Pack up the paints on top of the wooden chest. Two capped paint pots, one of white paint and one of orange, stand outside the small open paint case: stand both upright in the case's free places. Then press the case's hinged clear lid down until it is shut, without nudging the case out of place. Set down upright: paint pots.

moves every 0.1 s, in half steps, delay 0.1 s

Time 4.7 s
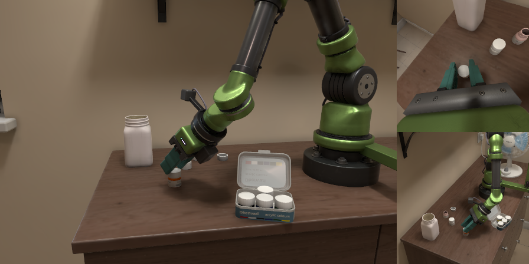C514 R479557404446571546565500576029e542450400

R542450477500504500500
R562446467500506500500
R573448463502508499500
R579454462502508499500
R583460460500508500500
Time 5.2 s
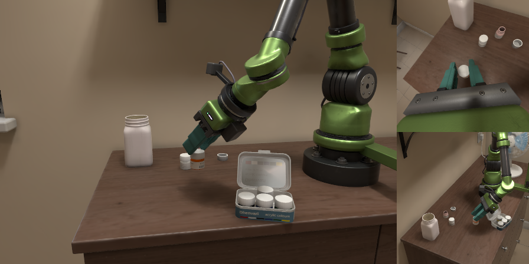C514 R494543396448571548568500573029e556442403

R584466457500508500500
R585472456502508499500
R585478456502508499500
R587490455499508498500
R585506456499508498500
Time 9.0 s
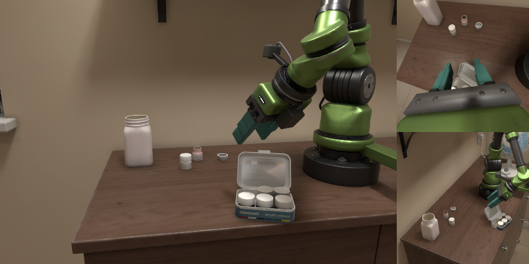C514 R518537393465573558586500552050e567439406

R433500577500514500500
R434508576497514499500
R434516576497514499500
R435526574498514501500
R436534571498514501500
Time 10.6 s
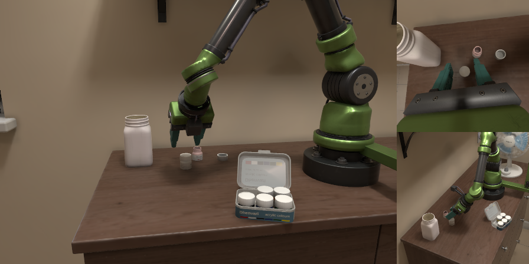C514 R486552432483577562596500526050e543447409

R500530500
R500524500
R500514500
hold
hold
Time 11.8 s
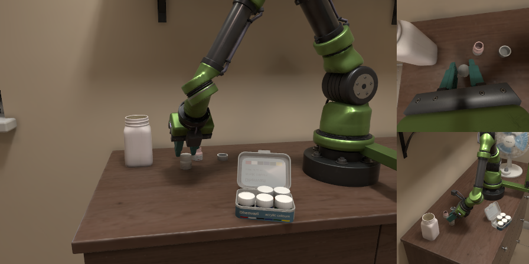C514 R486558432483577562596500526029e539450407

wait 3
R502488499500508500500
R504478495500516500500
R508474489500526500500
R512476484502534499500
R515480481502536499500
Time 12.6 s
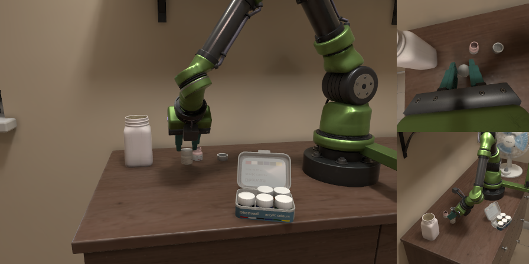C514 R487553430493577564599500511029e539450407

R516480480500536500500
R516482480500538500500
R518484479500538500500
R517484477500536500500
R517482477500536500500
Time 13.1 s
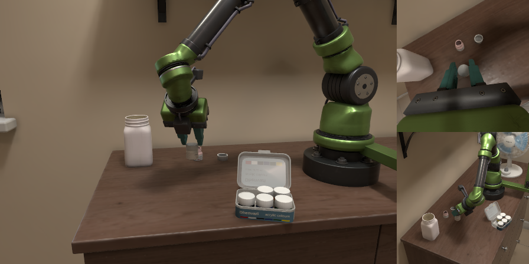C514 R492548424516577562597500476029e537451405

R516484475500538500500
R516486475500538500500
R518486474500536500500
R518486474500536500500
R516486475502538499500
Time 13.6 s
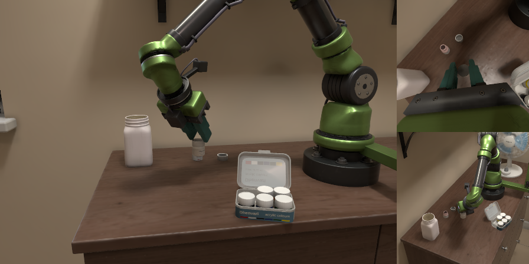C514 R496544417536577553583500444029e535453404

R518486474502538499500
R517488473500536500500
R517488473500536500500
R518488474500538500500
R517488473500538500500
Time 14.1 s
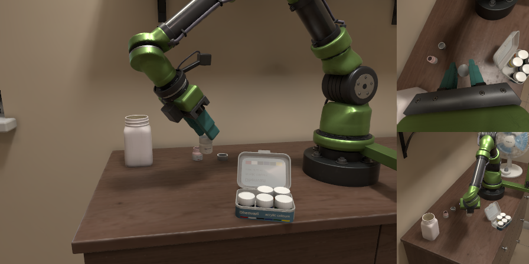C514 R501540410553576537557501418029e534454404

R517490473500536500500
R515490474500536500500
R517490473500538500500
R516492471500538500500
R516492471500536500500
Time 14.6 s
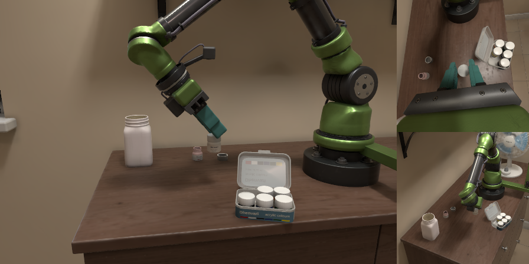C514 R506537402562576516525501403029e535453405

R516492471500536500500
R516492471500538500500
R516494471498538501500
R516496471498536501500
R515496469500536500500
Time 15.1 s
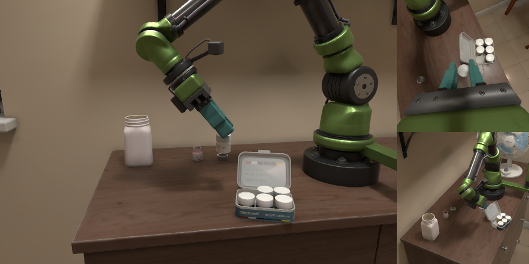C514 R510535394564577493489500401029e538450407

R515496469500536500500
R514498472500536500500
R514502472500538500500
R515504469500538500500
R513506470500536500500
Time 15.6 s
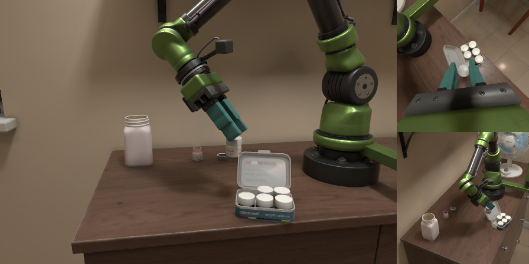C514 R514535385557577471455500411029e544447408

R513510473500536500500
R512516475500538500500
R511518478500538500500
R507522480500536500500
R505526484500536500500
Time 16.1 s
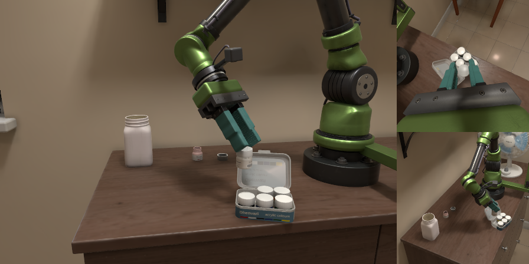C514 R518539378544577453426501433029e550444409

R503528489500536500500
R502526495501532502500
R499520498501524502500
R497512499500516500500
R500506500500508500500
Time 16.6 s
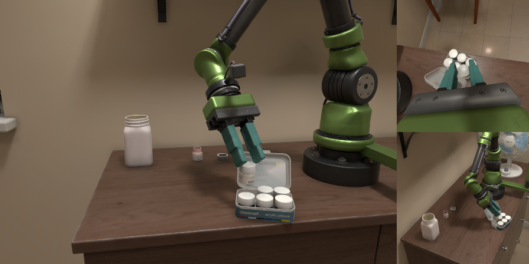C514 R518546376528577443410501456029e553443409

hold
R500500500
hold
hold
R500516500
R501534502
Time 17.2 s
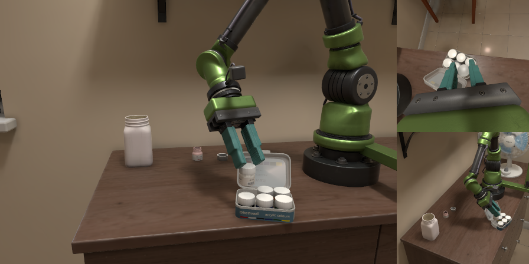C514 R518546376527577442409501458029e553443410

R503542501498500501500
R502540499
R500532500
R498522501500500500510
R500510500500500500507
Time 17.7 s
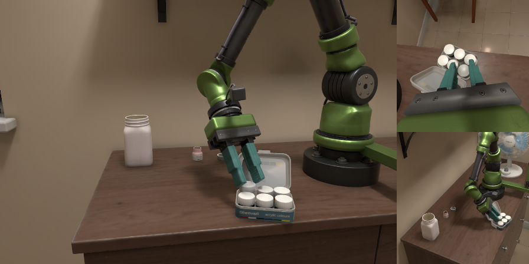C514 R518556376527576441409500458029e545447407

R500502500
hold
hold
hold
R501478502503500501500
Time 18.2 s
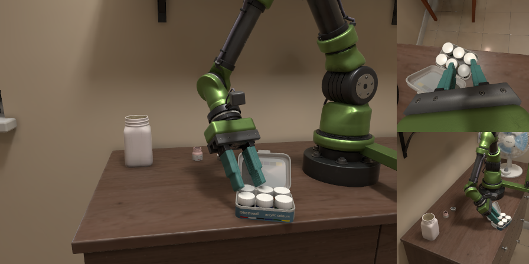C514 R518558376527576441409500458036e543447407

R502454504505500502471
R508434514509500504500
R513426529512498505500
R522444554513498507500
R531470574515500506500
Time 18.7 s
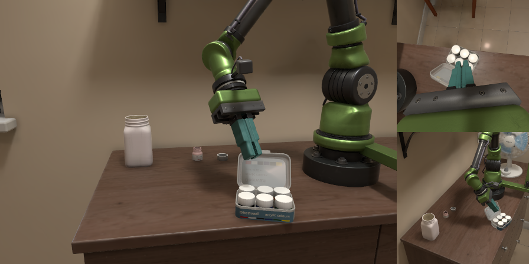C514 R520543381524582448409500458005e558440412

R538502582515500506500
R538528579515500506500
R534546563514498504500
R526552543511498503500
R513542516508500502500
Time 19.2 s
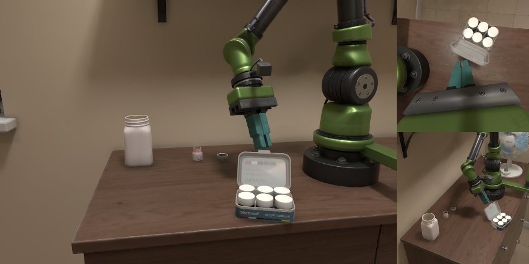C514 R530548400520589459410500457005e570437418

R503528494506500503500
R501514490
R500504496
hold
hold
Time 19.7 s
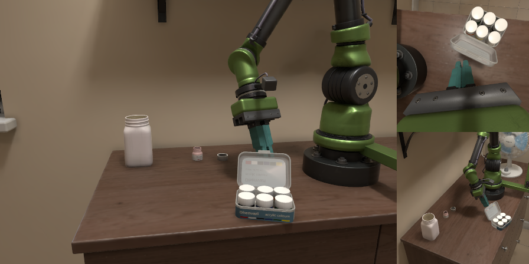C514 R531553400518591462410500457005e567438417

R499496489
R498492479
R496486475
R494480472
R494478464496500497500
R492480456491500496500
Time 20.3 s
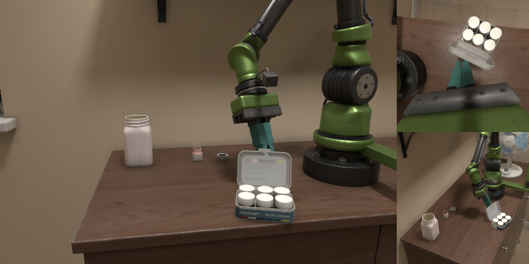C514 R530550395518591462410500457005e569438417

R490480448485500494500
R488480440482500492500
R487490434481500490500
R488500431479500491500
R489512438479500491500
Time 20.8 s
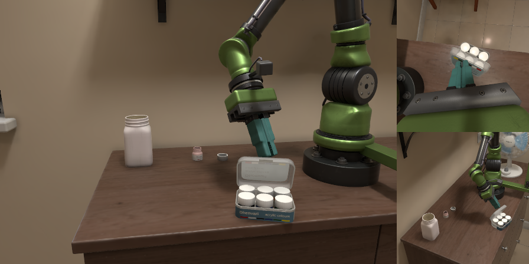C514 R527545380524583450410501457005e565439414

R489522447479500491500
R491528462483502493500
R495530473485502494500
R496526484
R497522490497500499500
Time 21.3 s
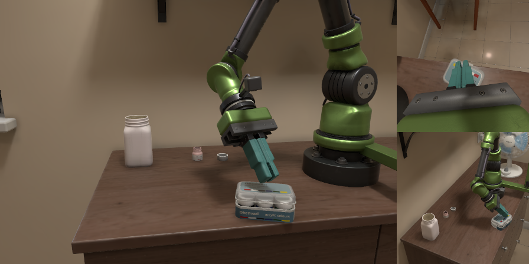C514 R525551367530572437410500457005e549444407

R499518494
R500514496
R499512498
R500514500
R500514500
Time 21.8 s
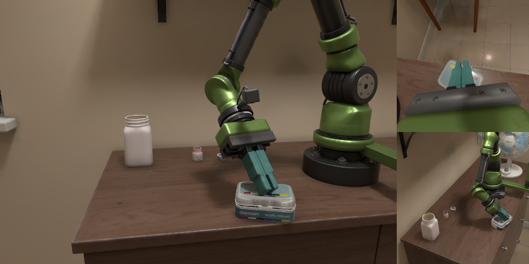C514 R524555365530570436410500457004e545447405

hold
hold
R504494503
R502474504503500501540
R496446509502500499540
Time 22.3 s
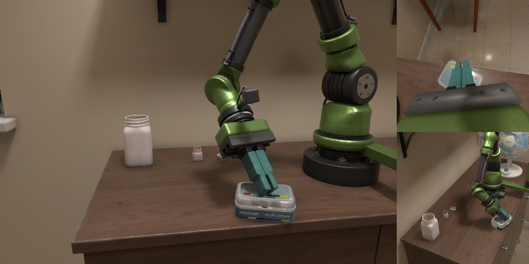C514 R524554365530570436410500457005e545447405

R492428518500500500540
R490426524500500500540
R490432524500500500540
R490444519500500500540
R493460513500500500527
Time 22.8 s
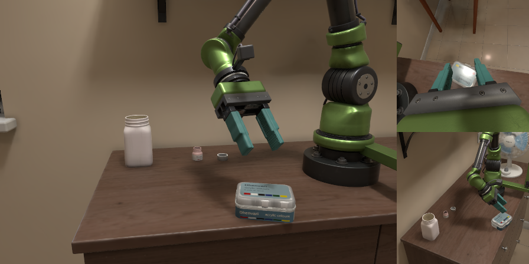C514 R522536370530571436409500458060e559440412

R495480507
R499494503
hold
hold
hold
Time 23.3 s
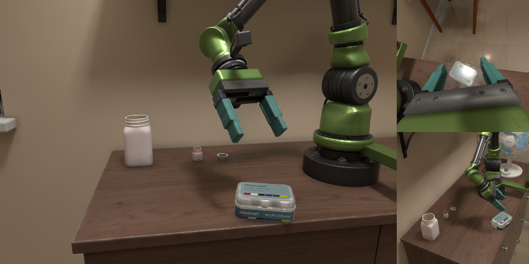C514 R521532372530571436409500458080e562439414

hold
hold
hold
hold
hold
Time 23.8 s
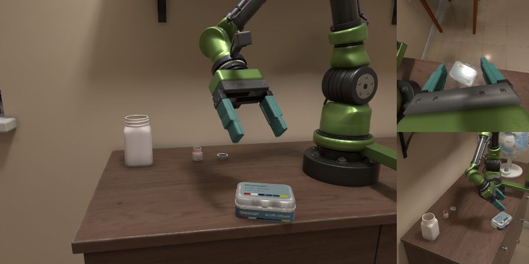C514 R521532372530571436409500458080e562439414

done
